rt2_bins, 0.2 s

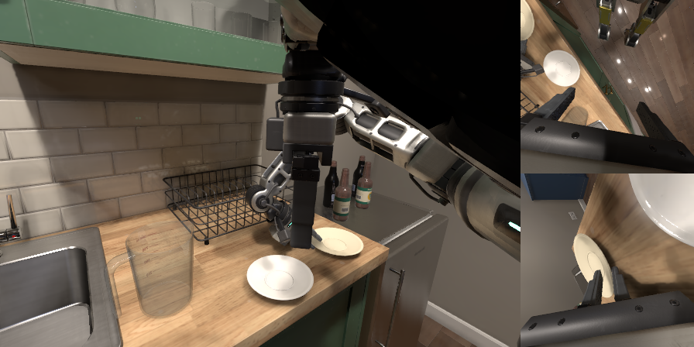R 285 -381 24, -72 -26 -65, 61 23 -76, 18. L 339 -41 261, 0 0 -100, 0 100 0, 110. Camera 349 247 390, 14 -95 -27, -99 -15 2

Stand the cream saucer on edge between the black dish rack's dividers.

0 127 127 127 128 128 128 213 128 128 128 128 128 128 0
